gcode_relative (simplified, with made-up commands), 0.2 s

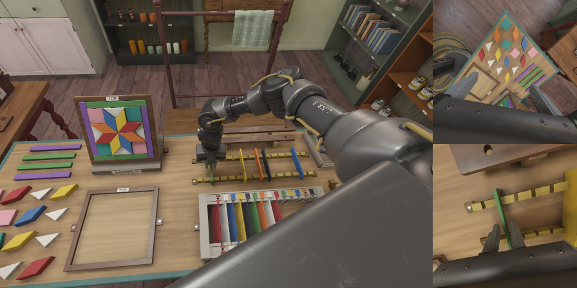R 550 -205 45, 0 0 -100, -39 -92 0, 22. L 640 517 431, -2 -1 -100, 99 12 -2, 110. Camera 141 6 804, 52 -30 -80, -46 -89 3

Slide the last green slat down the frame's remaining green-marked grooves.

T1 G91 G1 X0.0 Y0.0 Z0.0 A0.0 B0.0 C0.0 S2.0
T2 G91 G1 X-0.2 Y-0.1 Z0.3
